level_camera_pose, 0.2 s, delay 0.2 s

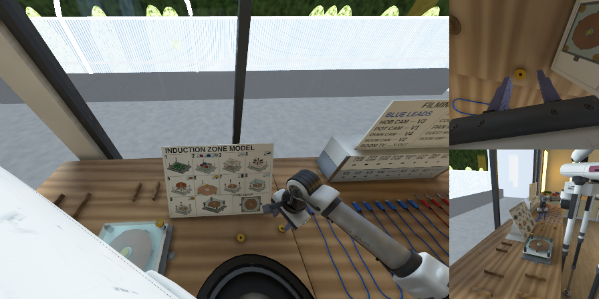R 205 558 222, -1 100 -1, -47 1 88, 44. Base. Camera 632, 0 68 73, 100 0 0
R551639306499600499453501588044 B500500500

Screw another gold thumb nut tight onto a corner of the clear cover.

R555641304500600499446501584044
